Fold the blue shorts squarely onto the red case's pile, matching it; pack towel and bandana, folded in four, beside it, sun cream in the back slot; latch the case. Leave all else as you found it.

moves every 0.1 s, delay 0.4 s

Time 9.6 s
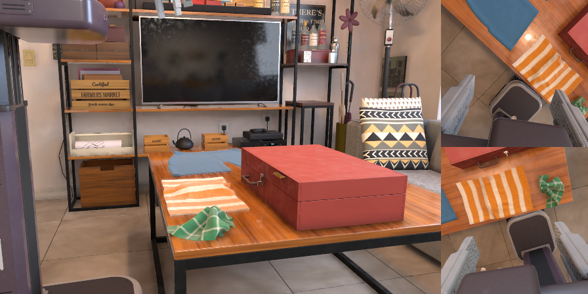C510 R475439549520598503515500401094e425347498 L448434645514598515572500431094e398346587

B508542494
B507536494
B505530495
B504524497
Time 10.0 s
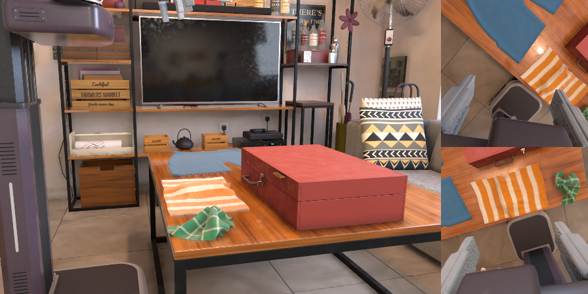C510 R473439571520598502513500401094e422347522 L449434667515598515571500429094e397346612

B503517498
B502510498
hold
hold
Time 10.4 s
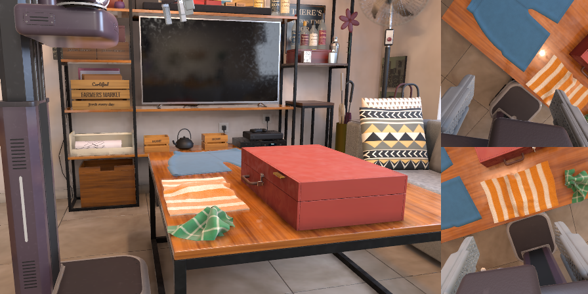C510 R472439585520598502511500401094e420347538 L450434682515598514569500428094e397346628

hold
hold
hold
hold
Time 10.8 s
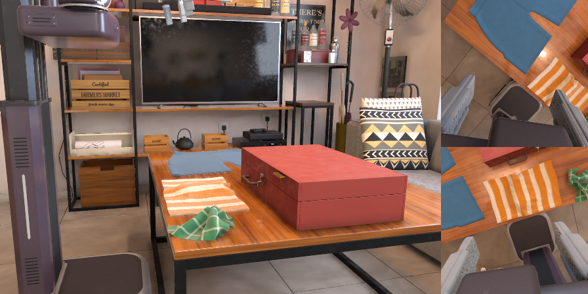C510 R472439588520598502510500401094e420347543 L450434685515598514569500428094e397346633

hold
hold
hold
R499501498 L499500498
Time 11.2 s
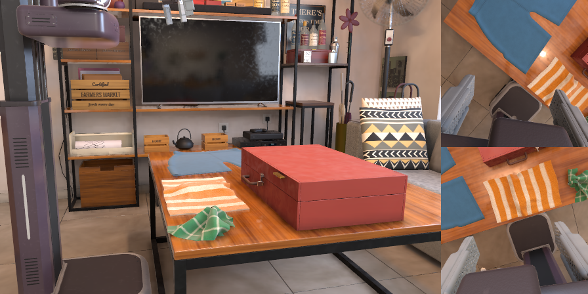C510 R472439588520598502511500401094e420347543 L450434685515598514569500428094e397346633

R499504499e500505500 L499504499e500505500
R499509499e500511500 L499509499e500511500
R499514499e500516500 L499514499e500516500
R499518499e500519500 L500517499e500519500
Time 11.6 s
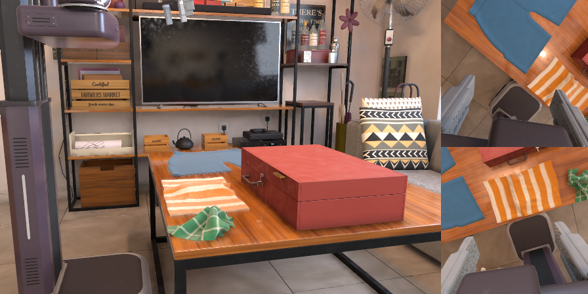C510 R472439588520598502511500401094e420347543 L450434685515598515569500428094e397346633

R499522499e501521501 L499522499e501521501
R500524499e502522502 L499524498e501521501
R500523498e501521501 L499523498e501521501
R499521498e500520500 L500520499e500521500
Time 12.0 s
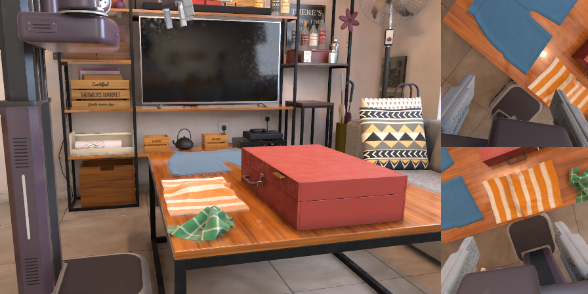C510 R472444588520598502510500401094e420351543 L450439685515598514569500428094e397350633

R499519499e500520500 L499518499e500521500
R499519499e500521500 L499519499e500520500
R499519499e499521499 L499518499e500520500
R499519499e500521499 L499519499e500521500
